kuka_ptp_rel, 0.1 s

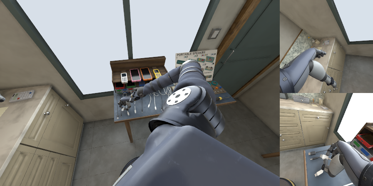R joints 38 74 -83 102 72 -7 27, 437 -293 34, -4 43 -90, 98 17 4, 4, tips 18 33 106, 18 60 108, 6 46 63, -10 43 56, -22 42 51. L joints 84 15 -50 88 45 -108 51, 608 60 454, 0 0 -100, -100 0 0, 96, tips 15 12 123, 21 -106 124, 4 -106 125, -13 -107 122, -28 -104 102. Torso joints 843. Base. Head -53 50. Camera 98 -61 691, 39 -51 -76, -79 -61 0

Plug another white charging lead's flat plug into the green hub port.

R: PTP_REL {A1 -4.62, A2 -0.36, A3 5.38, A4 0.49, A5 -6.31, A6 -1.37, A7 6.27}
R: GRIP(0.0)
L: PTP_REL {A1 -0.01, A2 0.01, A3 0.00, A4 -0.07, A5 0.00, A6 0.06, A7 -0.05}
